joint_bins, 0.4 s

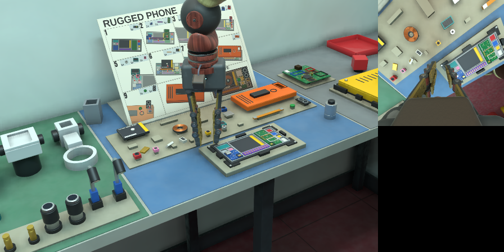R joints -50 35 29 85 0 31 77, 415 457 48, -1 -1 -100, -46 -89 1, 27. Torso joints 254. Camera -375 778 545, 83 -29 -48, -36 -93 -6

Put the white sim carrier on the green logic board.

128 149 116 100 127 146 30 52 128
